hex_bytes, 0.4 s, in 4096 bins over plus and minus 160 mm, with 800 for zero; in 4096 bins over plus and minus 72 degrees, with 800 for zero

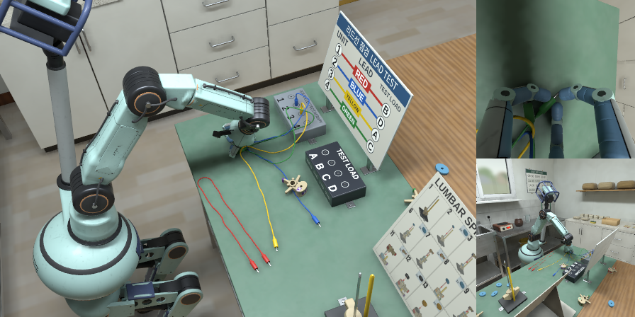R -148 1316 1238, -37 86 35, 28 -25 93, 15, tips 0 -17 132, 13 7 135, -12 10 132. Base. Camera 1322, -7 74 66, 100 10 0

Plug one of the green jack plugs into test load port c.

7FC7FF808800800800D028007F480880A80E7FA7F07F9805800800800
